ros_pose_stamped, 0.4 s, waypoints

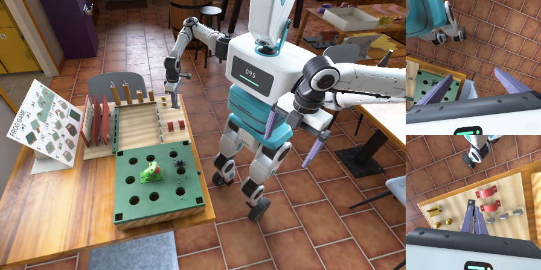R 255 -398 114, 0 -1 -100, 82 58 0, 5. L 319 304 418, 0 0 -100, 0 100 0, 128. Base. Camera 807 465 939, -46 -51 -73, -76 65 2
right_pose: {position: {x: 0.2550, y: -0.3983, z: 0.1136}, orientation: {x: 0.460, y: 0.888, z: -0.002, w: 0.001}}
right_gripper: {position: 0.0055}
left_pose: {position: {x: 0.3190, y: 0.3036, z: 0.4185}, orientation: {x: 0.000, y: 1.000, z: 0.000, w: 0.000}}
left_gripper: {position: 0.1280}
base: {forward: 0.0000, left: 0.0000, turn_left: 0.000}

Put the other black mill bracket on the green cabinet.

right_pose: {position: {x: 0.2932, y: -0.3370, z: 0.1405}, orientation: {x: 0.644, y: 0.765, z: 0.001, w: -0.001}}
right_gripper: {position: 0.0005}
left_pose: {position: {x: 0.3190, y: 0.3037, z: 0.4184}, orientation: {x: 0.000, y: 1.000, z: 0.000, w: 0.000}}
